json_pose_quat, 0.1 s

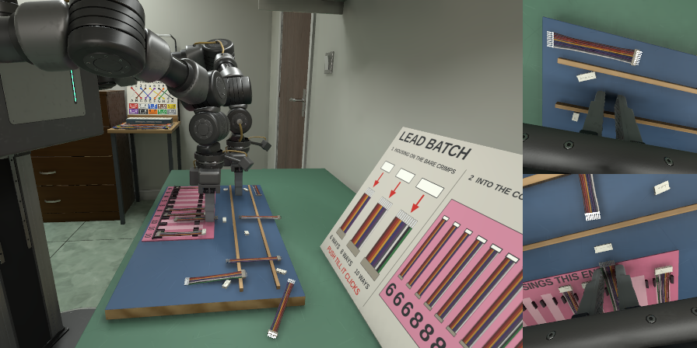R 515 8 38, -3 0 -100, 31 -95 0, 17. L 535 206 34, 0 0 -100, 30 -95 0, 15. Camera 750 -638 339, -16 95 -28, 98 18 2
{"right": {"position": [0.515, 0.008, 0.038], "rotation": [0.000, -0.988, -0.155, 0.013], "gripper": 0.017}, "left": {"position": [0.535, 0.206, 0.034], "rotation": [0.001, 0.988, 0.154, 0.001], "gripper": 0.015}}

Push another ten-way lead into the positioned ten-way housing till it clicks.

{"right": {"position": [0.515, 0.008, 0.035], "rotation": [-0.002, -0.988, -0.155, 0.017], "gripper": 0.032}}
